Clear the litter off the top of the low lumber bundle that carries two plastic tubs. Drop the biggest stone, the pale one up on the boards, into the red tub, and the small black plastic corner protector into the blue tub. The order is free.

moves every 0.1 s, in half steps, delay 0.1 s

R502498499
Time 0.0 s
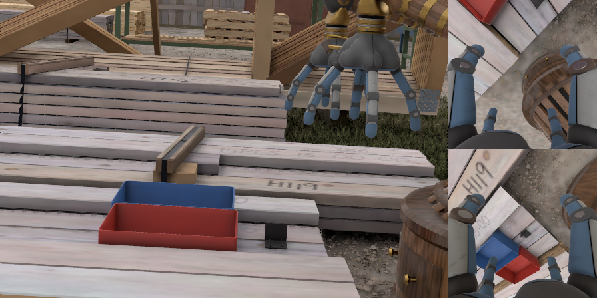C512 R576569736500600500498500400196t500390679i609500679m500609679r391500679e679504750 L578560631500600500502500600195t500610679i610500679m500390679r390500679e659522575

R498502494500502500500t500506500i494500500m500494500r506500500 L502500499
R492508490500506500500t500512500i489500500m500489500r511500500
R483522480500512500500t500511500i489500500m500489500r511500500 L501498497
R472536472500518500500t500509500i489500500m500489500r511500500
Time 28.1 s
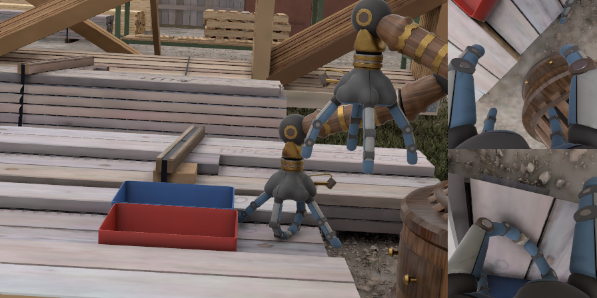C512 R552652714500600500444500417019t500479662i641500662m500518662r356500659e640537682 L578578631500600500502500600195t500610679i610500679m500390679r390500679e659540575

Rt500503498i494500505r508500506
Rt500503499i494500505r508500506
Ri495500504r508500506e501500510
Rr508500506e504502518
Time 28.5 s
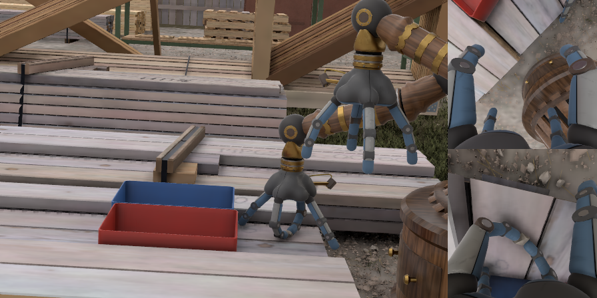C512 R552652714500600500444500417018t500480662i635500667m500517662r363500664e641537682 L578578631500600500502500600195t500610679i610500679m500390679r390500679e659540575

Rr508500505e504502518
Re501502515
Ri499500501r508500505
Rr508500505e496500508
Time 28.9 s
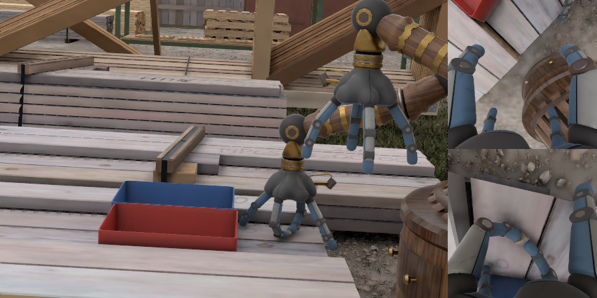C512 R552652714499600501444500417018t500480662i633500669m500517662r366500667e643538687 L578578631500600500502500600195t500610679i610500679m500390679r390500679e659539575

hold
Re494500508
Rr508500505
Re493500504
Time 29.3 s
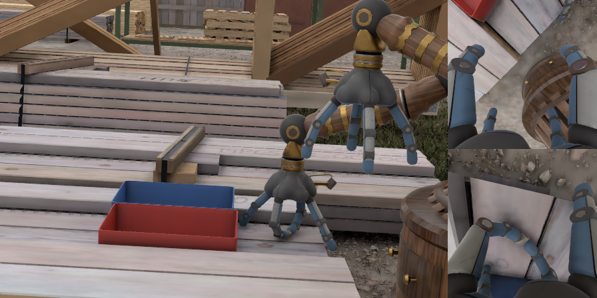C512 R552652714499600501444500417018t500480662i632500669m500517662r367500667e644538689 L578578631500600500502500600195t500610679i610500679m500390679r390500679e659539575

hold
Re493500504
R502494499
R502486499499498498500
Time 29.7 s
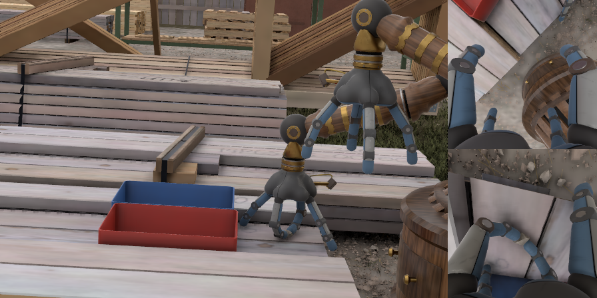C512 R552652714499600501444500417017t500480662i632500669m500517662r368500668e645538691 L578578631500600500502500600195t500610679i610500679m500390679r390500679e659540575

R501480497m500496498r508500505
R502474499r507500504
R501468497
R501460497
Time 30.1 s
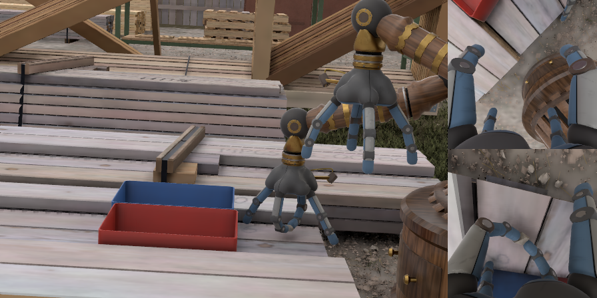C512 R552647713500600501445501416017t500480662i632500669m500517662r377500674e647539692 L578578631500600500502500600195t500610679i610500679m500390679r390500679e659540575

R503442497
R504422494
R500408487
R493404479
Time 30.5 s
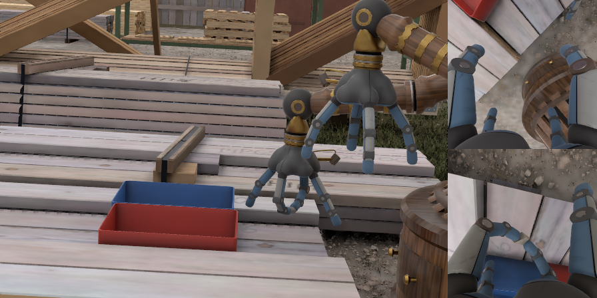C512 R553630712499600501445500417017t500480662i632500669m500517662r379500675e654539696 L578578631500600500502500600195t500610679i610500679m500390679r390500679e659540575

R474416460498490501500
R453438442499482503500
R436464429501476504500
R429486425501472504500
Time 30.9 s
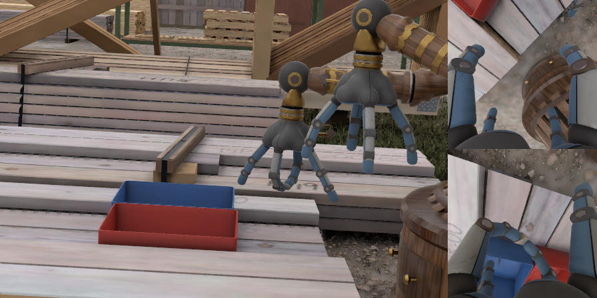C512 R543617700497600500455499411017t500480662i632500669m500517662r379500675e649539692 L578578631500600500502500600195t500610679i610500679m500390679r390500679e659540575

R426496423500470506500
R428498423500470506500
R428498423503470508500
R427498425503470508500
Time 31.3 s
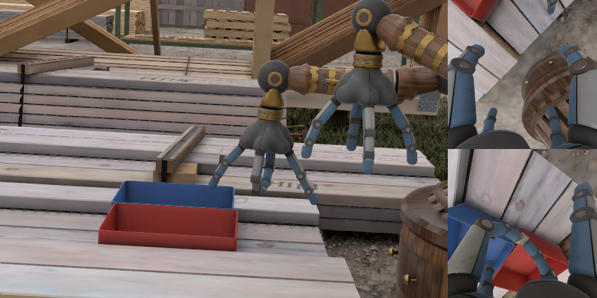C512 R527617683493600500477499403017t500480662i632500669m500517662r379500675e635536682 L578578631500600500502500600195t500610679i610500679m500390679r390500679e659540575

R429498425501470508500
R429498425501470508500
R429504425501470508500
R432514428500472506500
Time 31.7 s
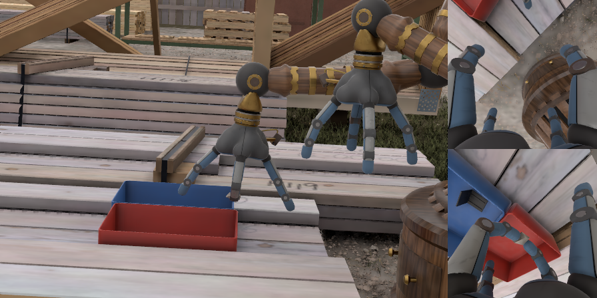C512 R511618666489599499501499400017t500480662i632500669m500517662r379500675e621531673 L578578631500600500502500600195t500610679i610500679m500390679r390500679e659540575

R444540439499480504500
R460562454499488504500e439470499
R480568477e453478516
R494562496m500497499
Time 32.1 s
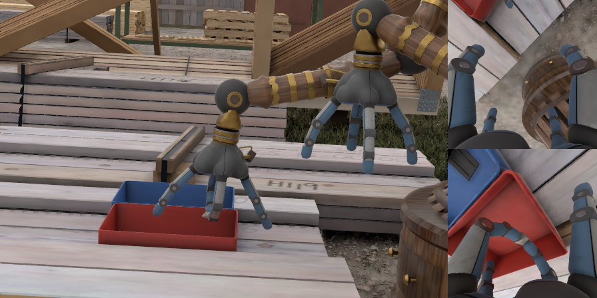C512 R501629656488599497512499401017t500480662i632500669m500517662r379500675e607524671 L578578631500600500502500600195t500610679i610500679m500390679r390500679e659540575

R500544500499500503500t500501500m500499500
R503526501t500499500m500501500
R504512501t500498500m500501499
Rt500498499m500502499
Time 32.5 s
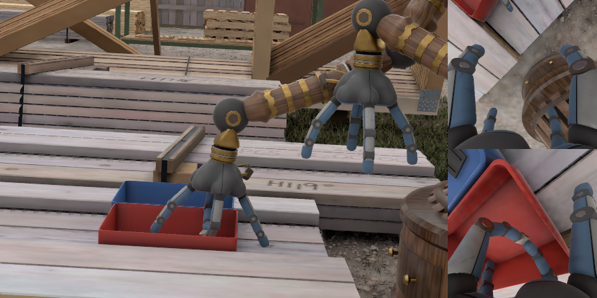C512 R501636656487599497512499401019t500479662i632500669m500518662r379500675e604522672 L578578631500600500502500600195t500610679i610500679m500390679r390500679e659540575

Rt500497500m500503500
Rt500494500i504500497m500508500r493500496
Rt500491501i509500493m500511501r485500491
Rm500510501r484500490
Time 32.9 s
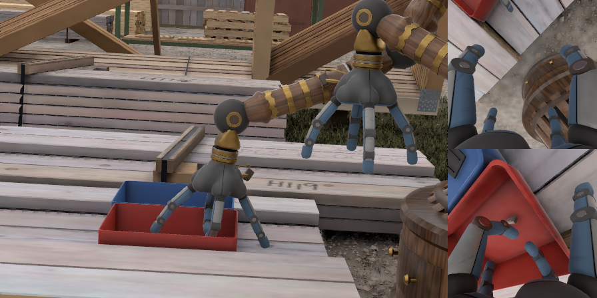C512 R501636656487599497512499401028t500475662i634500668m500522662r376500673e604522672 L578578631500600500502500600195t500610679i610500679m500390679r390500679e659540575

Ri508500493r484500489
R500492500t500498500i506500494m500504500r489500491
R499480503t500498500i505500495m500503500r492500494
R499462503501502497500t500496501m500505502r497500497
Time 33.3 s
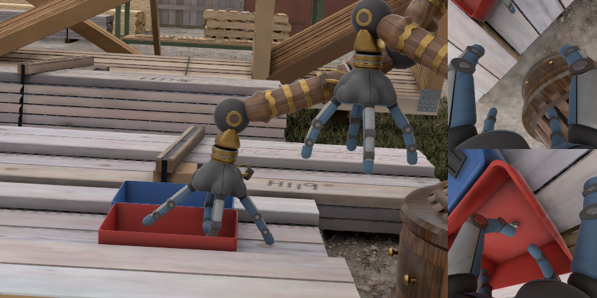C512 R501635656487599497512499401044t500468663i644500659m500531663r358500661e605523672 L578578631500600500502500600195t500610679i610500679m500390679r390500679e659540575

R500442500501502496500t500494507m500510510r496500496
R500422500502500493500t500488515i501500499m500514516e509506508
R500410500502500493500t500485513m500517513e503504509
R504404505501500491500t500483508m500516507
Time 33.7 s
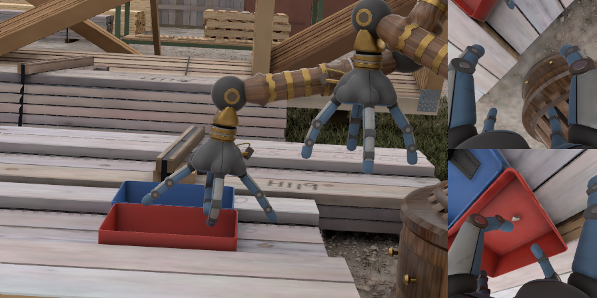C512 R501619656490600498511499401071t500456676i645500657m500546677r354500657e608525673 L578578631500600500502500600195t500610679i610500679m500390679r390500679e659540575

R515406512501500491500t500487503
R527414523501500491500t500493500
R538426532501500491500t500496500m500503500
R542444537501500491500t500499500
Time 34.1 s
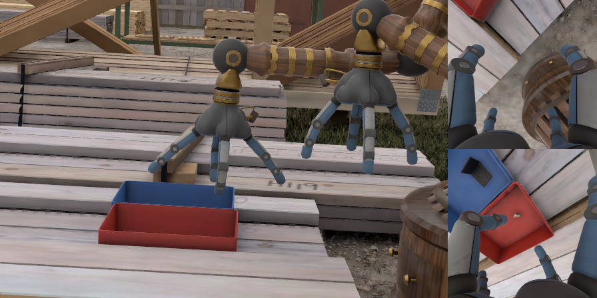C512 R506602660495600499511500401093t500444679i646500657m500556679r354500657e611526674 L578578631500600500502500600195t500610679i610500679m500390679r390500679e659539575

R539460534502500493500
R530474528502500493500
R521484518
R511492509
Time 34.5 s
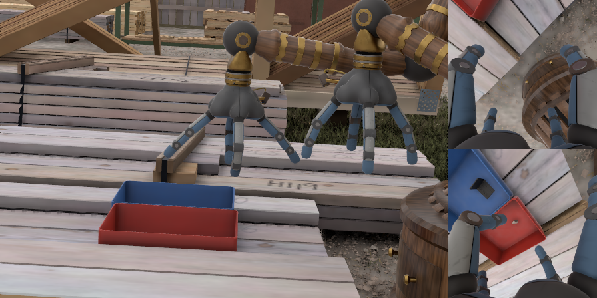C512 R513594667499600500511500401095t500443679i646500657m500557679r354500657e617530678 L578578631500600500502500600195t500610679i610500679m500390679r390500679e659539575

R503496503
hold
hold
hold
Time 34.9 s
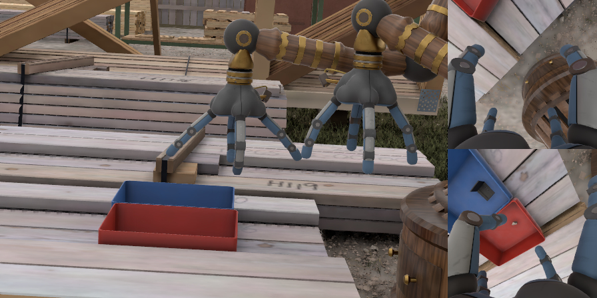C512 R514594667500600500511500401095t500443679i646500657m500557679r354500657e617530678 L578578631500600500502500600195t500610679i610500679m500390679r390500679e659539575

hold
hold
hold
hold
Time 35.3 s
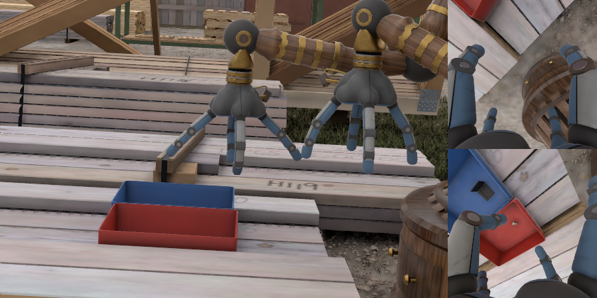C512 R514594667500600500511500401095t500443679i646500657m500557679r354500657e617530678 L578578631500600500502500600195t500610679i610500679m500390679r390500679e659539575

hold
hold
hold
hold
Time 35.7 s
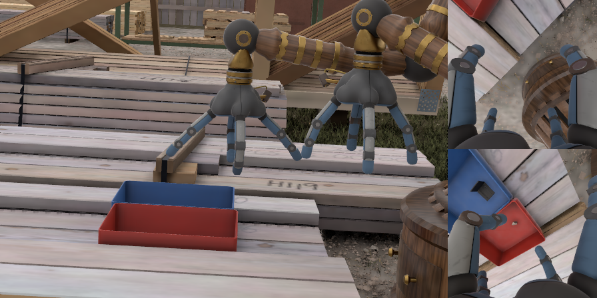C512 R514594667500600500511500401095t500443679i646500657m500557679r354500657e617530678 L578578631500600500502500600195t500610679i610500679m500390679r390500679e659539575

done
